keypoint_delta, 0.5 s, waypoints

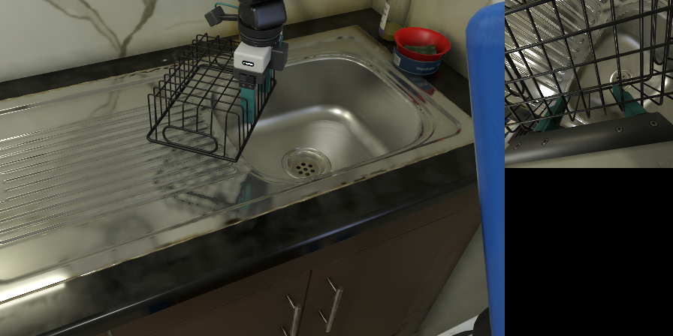R 26 505 684, 0 100 0, 31 0 95, 84. Camera 1428, 3 70 71, 100 -4 0

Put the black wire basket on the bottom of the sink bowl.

R618503527459500540540500462
